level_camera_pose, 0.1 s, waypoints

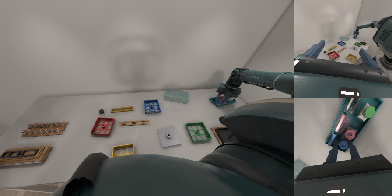R 499 502 477, -1 100 1, 86 1 -51, 34. L -422 203 40, 72 7 69, 69 7 -72, 110. Base. Head -25 45. Camera 534, 0 71 71, 100 0 0
R625625369499600501586501449034 L395551260572507569569507428110 B500500500 E500500

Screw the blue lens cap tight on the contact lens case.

R625626369500600500569501428022 E502500
